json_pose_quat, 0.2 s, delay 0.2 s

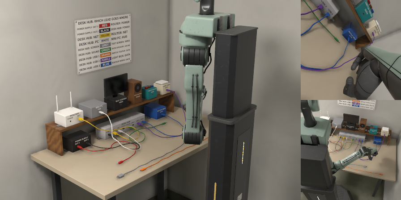R 340 -440 866, -10 -36 -93, 91 -40 6, 13, tips 22 34 128, 23 79 131, 8 52 89, -13 48 80. Base. Camera -857 1599 1760, 57 -76 -32, -80 -60 0
{"arm": {"position": [0.340, -0.440, 0.866], "rotation": [0.129, 0.825, 0.532, -0.142], "gripper": 0.013, "thumb": [0.022, 0.034, 0.128], "index": [0.023, 0.079, 0.131], "middle": [0.008, 0.052, 0.089], "ring": [-0.013, 0.048, 0.080]}, "base": [0.000, 0.000, 0.000]}

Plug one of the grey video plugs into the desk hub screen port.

{"arm": {"position": [0.301, -0.417, 0.837], "rotation": [0.186, 0.741, 0.623, -0.171], "thumb": [0.022, 0.034, 0.129], "ring": [-0.013, 0.048, 0.079]}}
